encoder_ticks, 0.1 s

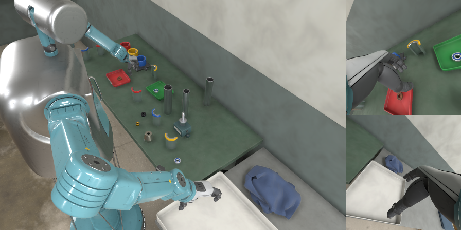R joints -1 117 -38 125 35 -17 78, 345 -450 1135, 0 0 -100, 100 0 0, 96, tips 15 -12 123, 21 106 124, 4 106 125. L joints 43 77 -85 93 23 -46 104, 377 543 956, 0 0 -100, -69 -72 0, 43, tips 15 -18 124, 24 -76 125, 7 -76 125. Torso joints 511. Base. Camera 102 -810 1974, 26 65 -72, 93 -35 2
2041,3378,1617,3468,2443,1858,2931,96,15,-12,123,21,106,124,4,106,125,2532,2921,1084,3105,2312,1525,3226,43,15,-18,124,24,-76,125,7,-76,125,511,0,0,2048

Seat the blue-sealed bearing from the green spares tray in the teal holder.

2041,3377,1617,3467,2443,1858,2931,96,15,-12,123,21,106,124,4,106,125,2577,2840,1122,3108,2365,1360,3242,42,15,-18,124,24,-75,125,7,-76,125,511,0,0,2048
